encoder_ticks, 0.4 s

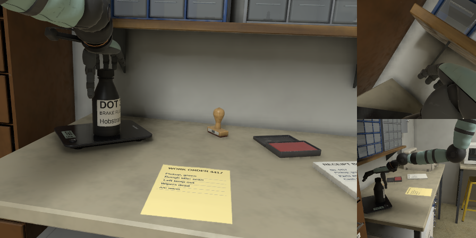R joints -17 7 79 -33 -30 2, 462 304 1050, 18 29 -94, 63 69 34, 96, tips 15 -24 117, 27 118 117, 5 119 118, -17 118 114, -42 111 97. Torso joints 584. Base. Camera 45 -416 1170, 68 69 -25, 72 -69 4
1856,2129,2950,1673,1707,2068,96,15,-24,117,27,118,117,5,119,118,-17,118,114,-42,111,97,584,0,0,2048

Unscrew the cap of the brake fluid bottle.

1750,2095,3036,1926,1615,2120,96,15,-19,119,26,111,121,5,114,122,-16,113,117,-39,99,105,584,0,0,2048
